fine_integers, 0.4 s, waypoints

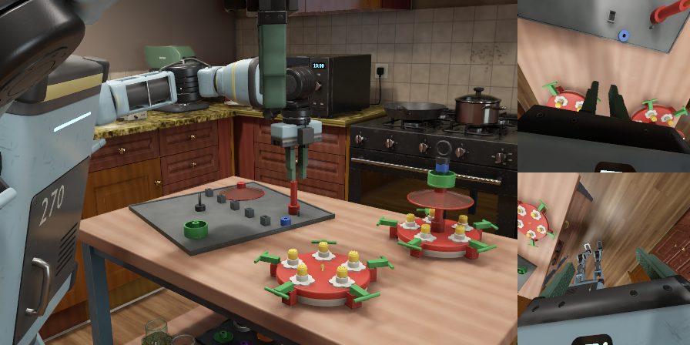R 423 -266 424, 0 0 -100, 0 -100 0, 110. L 506 347 169, 0 0 -100, 86 51 0, 20. Base. Camera 399 -795 473, 2 97 -25, 100 -2 -2
42277,-26569,42385,-31395,-22,8,11000,50645,34714,16900,15491,27274,-25,2000,0,0,0

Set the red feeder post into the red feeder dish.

42285,-26557,42348,-31403,-23,20,11000,51461,49099,19968,9635,29865,-9,2000,-5,5,2
